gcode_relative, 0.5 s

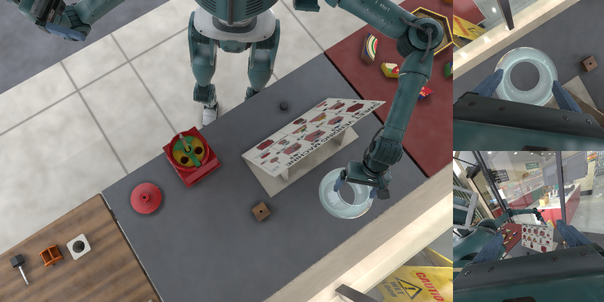R 330 -278 597, 20 98 -7, 98 -21 -8, 110. L 582 434 184, 38 -1 -92, -8 -100 -2, 100. Base. Camera 734 52 1145, -24 -3 -97, -11 99 0

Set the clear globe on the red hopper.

T2 G91 G1 X29.9 Y-28.7 Z106.6 A0.0 B0.4 C-6.0 S89.3
